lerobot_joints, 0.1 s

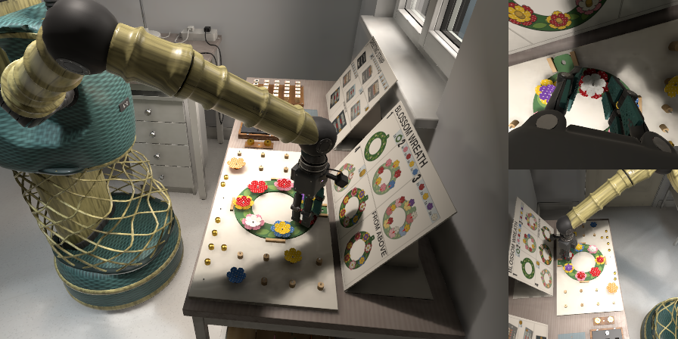R joints 127 27 28 87 -47 -57 52, 847 -268 46, 0 0 -100, -40 -92 0, 46. Torso joints 444. Camera 856 -939 694, -17 77 -61, 98 22 0
{"j1.pos": 127.1, "j2.pos": 26.9, "j3.pos": 28.4, "j4.pos": 86.7, "j5.pos": -47.3, "j6.pos": -57.2, "j7.pos": 51.7, "grip.pos": 41, "t1.pos": 444.2}

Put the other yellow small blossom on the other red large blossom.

{"j1.pos": 128.0, "j2.pos": 27.1, "j3.pos": 28.3, "j4.pos": 86.8, "j5.pos": -47.0, "j6.pos": -57.9, "j7.pos": 51.3, "grip.pos": 41, "t1.pos": 444.3}
